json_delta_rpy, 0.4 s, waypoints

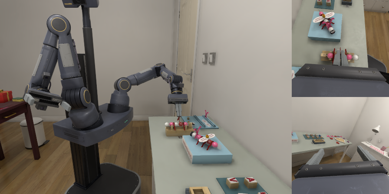R 174 -395 277, 95 -31 -7, -25 -87 42, 110. L 513 105 125, 28 -54 -79, -89 -46 0, 2. Base. Camera 710 -710 442, -43 86 -25, 89 45 0

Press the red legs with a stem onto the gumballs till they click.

{"right": {"position": {"x": 0.0, "y": 0.1, "z": 0.0}}, "left": {"position": {"x": -0.1, "y": -0.3, "z": -21.3}, "grip": 0.03}, "base": {"forward": 0.0, "left": -0.1, "turn_left": 0.0}}
